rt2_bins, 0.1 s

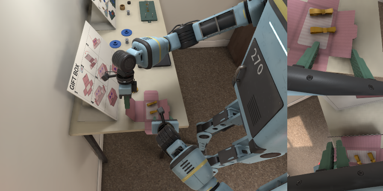R 526 -16 894, -4 37 -93, 8 -93 -37, 7. L 361 -5 798, 3 -71 -70, -100 -8 4, 64. Base. Camera 434 380 1574, 3 -55 -83, -100 -6 1

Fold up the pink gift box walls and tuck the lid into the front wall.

0 132 133 118 128 128 128 235 128 128 133 128 128 128 106 128 128 128
